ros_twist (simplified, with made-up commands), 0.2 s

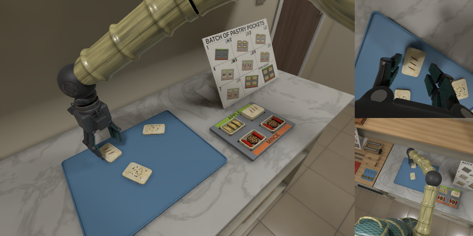R 820 155 56, 1 0 -100, 29 -96 0, 68. Base. Camera 333 174 499, 64 -41 -65, -57 -82 -6

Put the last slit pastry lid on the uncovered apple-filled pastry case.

twist: {linear: {x: 0.001, y: -0.001, z: -0.014}, angular: {x: 0.00, y: 0.00, z: 0.00}}
gripper: {position: 0.068}
cmd_vel: {linear: {x: 0.000, y: 0.000}, angular: {z: 0.00}}
